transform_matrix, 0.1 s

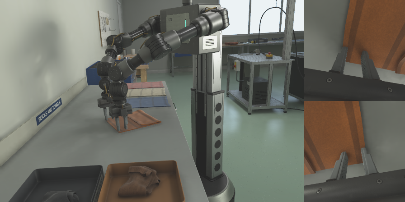R 575 -105 836, 0 0 -100, 100 -9 0, 30. L 593 91 836, 0 0 -100, -100 9 0, 30. Base. Camera 1126 1220 1321, -52 -81 -27, -83 55 -5
right matrix: 0.091 0.996 0.000 0.575 0.996 -0.091 0.004 -0.105 0.004 -0.001 -1.000 0.836; gripper: 0.030
left matrix: -0.094 -0.996 -0.001 0.593 -0.996 0.094 -0.002 0.091 0.002 0.001 -1.000 0.836; gripper: 0.030
base: 0.000 0.000 0.000

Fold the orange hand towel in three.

right matrix: 0.090 0.996 -0.002 0.573 0.996 -0.090 0.004 -0.104 0.004 -0.002 -1.000 0.833; gripper: 0.024
left matrix: -0.094 -0.996 -0.003 0.592 -0.996 0.094 -0.002 0.091 0.003 0.003 -1.000 0.833; gripper: 0.024
